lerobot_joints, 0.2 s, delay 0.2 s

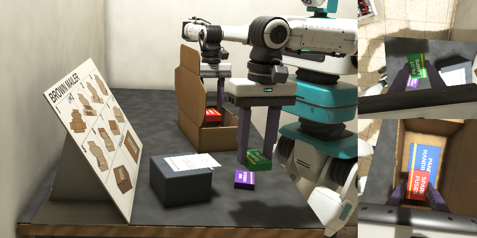R joints 92 40 -89 113 93 -84 0, 418 -112 921, 4 13 -99, 96 -29 0, 55. L joints 101 30 -102 42 -79 93 -95, 623 336 971, 0 0 -100, 96 -29 0, 47. Torso joints 332. Camera 1147 877 1282, -50 -81 -30, -86 51 4
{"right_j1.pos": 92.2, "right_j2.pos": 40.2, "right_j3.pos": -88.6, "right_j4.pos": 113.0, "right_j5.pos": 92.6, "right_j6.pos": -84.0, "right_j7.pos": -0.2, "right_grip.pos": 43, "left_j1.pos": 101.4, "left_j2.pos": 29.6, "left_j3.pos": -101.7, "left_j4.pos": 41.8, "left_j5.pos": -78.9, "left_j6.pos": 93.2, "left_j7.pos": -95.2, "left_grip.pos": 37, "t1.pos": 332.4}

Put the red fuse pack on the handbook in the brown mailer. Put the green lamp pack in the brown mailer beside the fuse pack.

{"right_j1.pos": 89.2, "right_j2.pos": 40.3, "right_j3.pos": -92.2, "right_j4.pos": 113.2, "right_j5.pos": 88.1, "right_j6.pos": -79.7, "right_j7.pos": 0.1, "right_grip.pos": 40, "left_j1.pos": 101.5, "left_j2.pos": 29.7, "left_j3.pos": -101.7, "left_j4.pos": 42.0, "left_j5.pos": -78.9, "left_j6.pos": 93.3, "left_j7.pos": -95.2, "left_grip.pos": 34, "t1.pos": 332.0}
